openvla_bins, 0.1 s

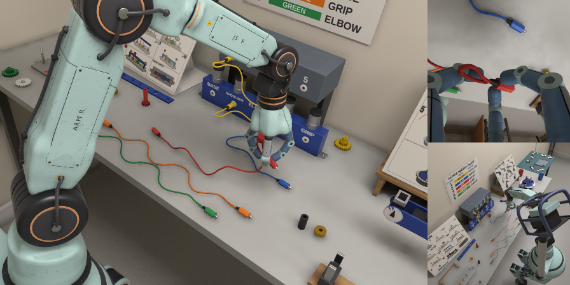R 131 43 930, 4 84 54, 72 35 -60, 21, tips 0 -30 139, 13 3 139, -12 0 138. Base. Camera 729, 8 -77 -64

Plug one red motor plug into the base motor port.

128 128 128 128 128 128 10 128 128 128 128 128 128 128 128 128 128 128 128
